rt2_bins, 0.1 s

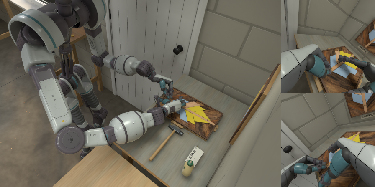R 612 128 930, -39 78 -49, 90 44 -1, 119, tips 22 -13 152, 33 127 155, 9 129 154. L 592 178 900, 59 -57 -57, -60 -78 16, 0, tips 21 -50 153, 26 -63 155, 9 -54 89. Base. Camera 787 -750 1897, -27 63 -73, 90 43 3

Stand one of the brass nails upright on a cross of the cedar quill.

0 130 124 131 123 127 124 29 128 131 128 128 125 128 128 125 128 128 128 128 128 128 128 255 128 128 128 128 129 128 128 128 128 128 128 128
